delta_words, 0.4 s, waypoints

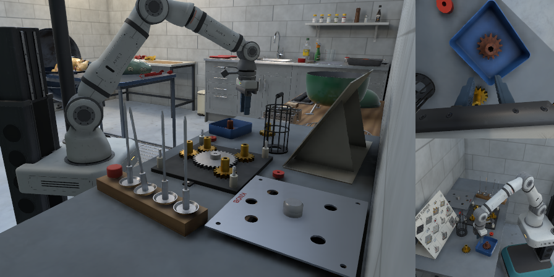R 148 272 1178, 0 100 0, -22 0 98, 36. Base. Camera 356, 0 31 95, 100 -1 0

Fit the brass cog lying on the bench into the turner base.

R right 96 down 25 near 8 tipaway 0
